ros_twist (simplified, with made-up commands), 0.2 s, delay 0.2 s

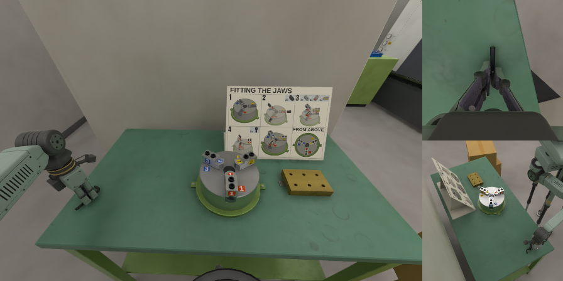R 448 521 17, 0 0 -100, 23 97 0, 8. Base. Camera 239 20 528, 76 18 -63, 23 -97 0

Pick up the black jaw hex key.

twist: {linear: {x: 0.000, y: 0.000, z: 0.093}, angular: {x: 0.00, y: 0.00, z: 0.00}}
gripper: {position: 0.000}
cmd_vel: {linear: {x: 0.000, y: 0.000}, angular: {z: 0.00}}
